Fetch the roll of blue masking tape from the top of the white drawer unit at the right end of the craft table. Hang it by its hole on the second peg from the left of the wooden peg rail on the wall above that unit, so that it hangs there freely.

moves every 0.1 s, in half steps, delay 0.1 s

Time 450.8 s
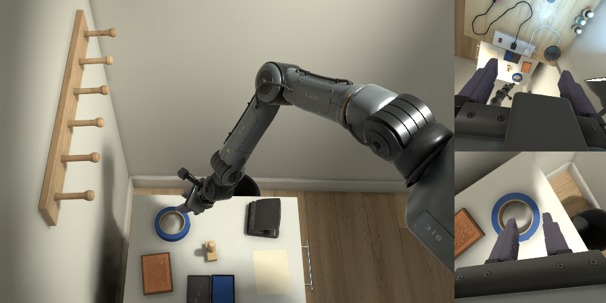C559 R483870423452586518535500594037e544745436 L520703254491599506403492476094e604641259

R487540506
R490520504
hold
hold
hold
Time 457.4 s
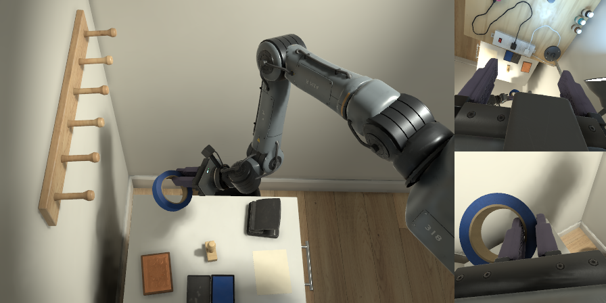C559 R479822422415547524532510594021e542725448 L520703254491599506403492476094e604641259

R465412471510490537500e517534495
R469420472509490535500e541542506
R474428478509492531500e554542512
R475428480509492529500e552536510
R470416476509490533500e543530505
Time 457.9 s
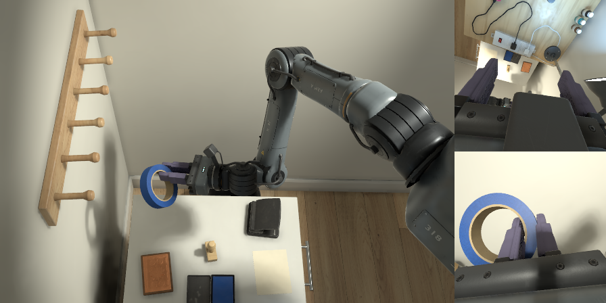C559 R471800414403517518520511597021e549733448 L520703254491599506403492476094e604641259

R468408475509490535500e533524501
R467404473510488537500e526522498
R465400471510488537500e522520499
R463398473509490535500e520518499
R464396477507490531500e518514499
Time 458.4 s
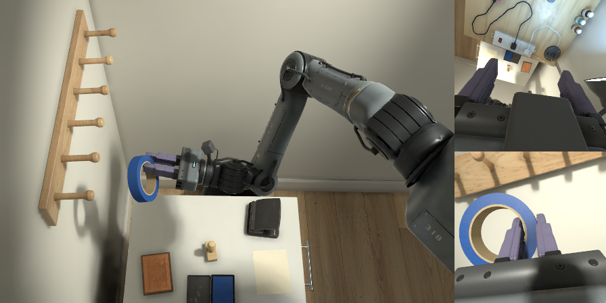C559 R462774407402484508508506600021e558740449 L520703254491599506403492476094e604641259

R467398481507490529500e518512499
R470410487506492523500e516510498
R477430494505494517500e508504499
R485454496504496512500e498496502
R494480499
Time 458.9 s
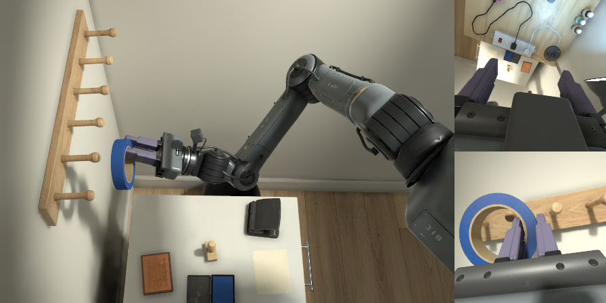C559 R453748402409459499499500600021e562742449 L520703254491599506403492476094e604641259

hold
hold
R481502505500500498500
R459502508499500496500
R442504507499500496500
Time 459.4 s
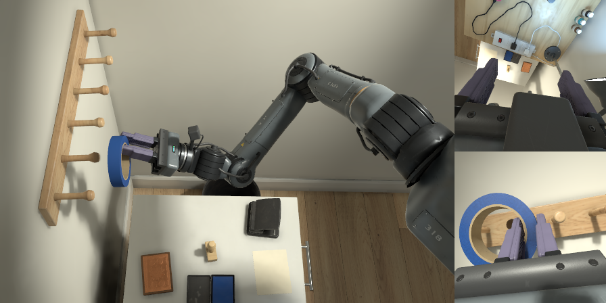C559 R450747403409459498498500600021e560742448 L520703254491599506403492476094e604641259

R434510502499500494500
R435514500
R441516499
R455520499
R470522501
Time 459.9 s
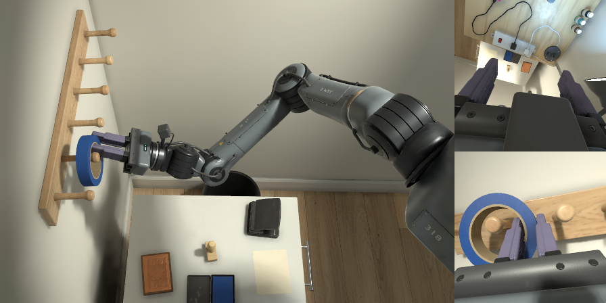C559 R433750403408461498498500600021e553747441 L520703254491599506403492476094e604641259

R484522500
R494516499
R498508500
hold
hold
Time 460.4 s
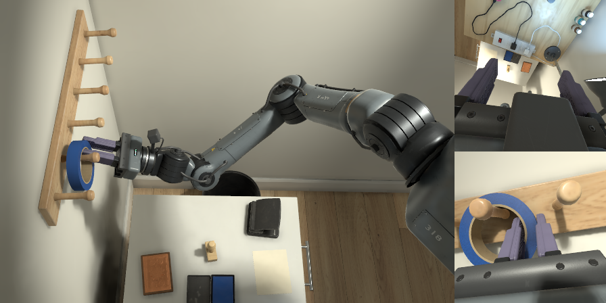C559 R430754403408462498498500600021e552749438 L520703254491599506403492476094e604641259

R502500500500500500531
hold
hold
hold
hold
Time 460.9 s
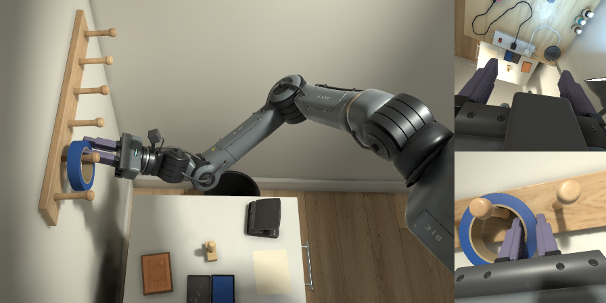C559 R430754403408462498498500600031e552749438 L520703254491599506403492476094e604641259

hold
hold
hold
R502500500
R516506501
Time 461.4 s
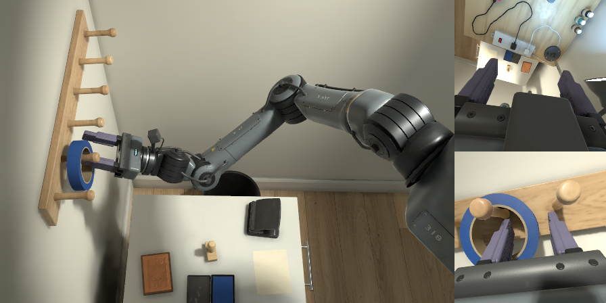C559 R430754403408462498498500600052e552749438 L520703254491599506403492476094e604641259

R535514501
R559524501
R579528500
R591528502
R591526502e556504520
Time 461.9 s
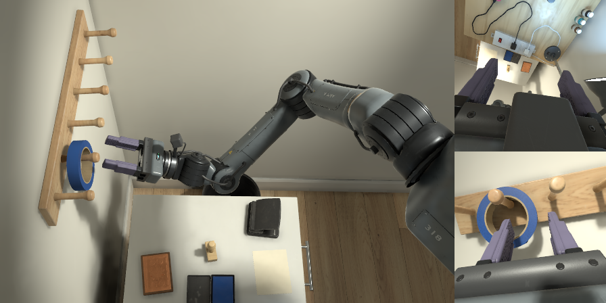C559 R447760404408462498498500600052e561749443 L520703254491599506403492476094e604641259

R575520502e558512511
R557512499e553516504
R528506500e533510501
R508502501
hold
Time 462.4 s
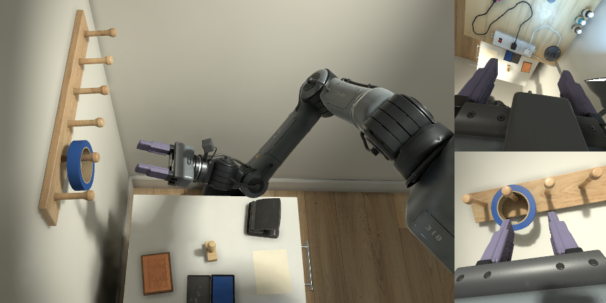C559 R460763404408462498498500600052e572751445 L520703254491599506403492476094e604641259

hold
hold
hold
hold
hold
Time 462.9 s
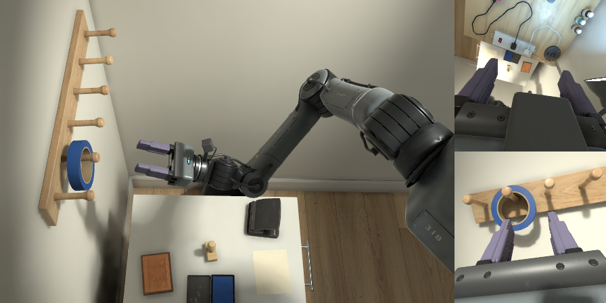C559 R460763404408462498498500600052e572752445 L520703254491599506403492476094e604641259

hold
hold
hold
hold
hold
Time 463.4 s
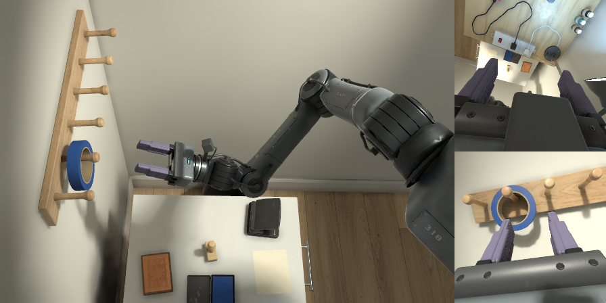C559 R460763404408462498498500600052e572752445 L520703254491599506403492476094e604641259

done
